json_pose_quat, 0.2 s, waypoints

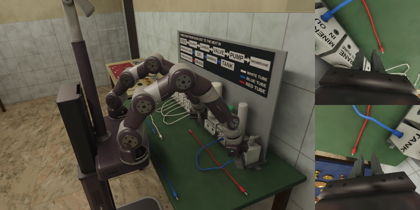R 493 -353 103, 23 -19 -96, 81 58 8, 22. L 494 -7 104, 23 20 -95, -80 59 -7, 23. Base. Camera -20 -866 759, 26 85 -46, 94 -33 -9
{"right": {"position": [0.493, -0.353, 0.103], "rotation": [0.146, 0.459, 0.876, -0.033], "gripper": 0.022}, "left": {"position": [0.494, -0.007, 0.104], "rotation": [0.149, -0.451, 0.879, 0.036], "gripper": 0.023}, "base": [0.000, 0.000, 0.000]}

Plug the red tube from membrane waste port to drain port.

{"right": {"position": [0.486, -0.369, 0.097], "rotation": [0.138, 0.530, 0.835, -0.058]}, "left": {"position": [0.487, 0.015, 0.100], "rotation": [0.138, -0.521, 0.840, 0.060]}}
